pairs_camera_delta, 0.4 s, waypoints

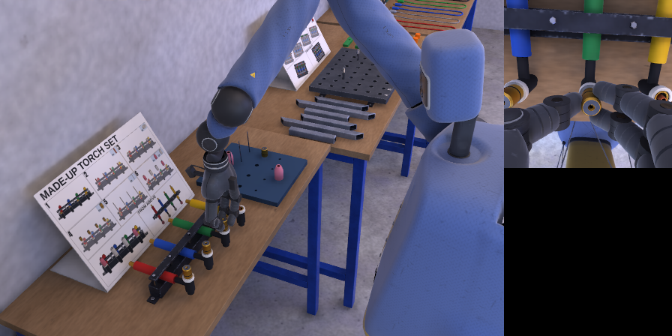R -75 136 1385, 5 80 60, 45 -56 70, 7, tips 0 -16 176, 15 15 178, -15 13 178. Base. Camera 998, -5 -81 -58

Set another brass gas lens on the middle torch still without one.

position x=-1 y=+1 z=+2 rotation rx=+1.2 ry=+21.7 rz=+15.5 grip=-7 thumb thumb_x=+0 thumb_y=+13 thumb_z=-5 index index_x=+0 index_y=-10 index_z=-4 middle middle_x=+0 middle_y=-8 middle_z=-3
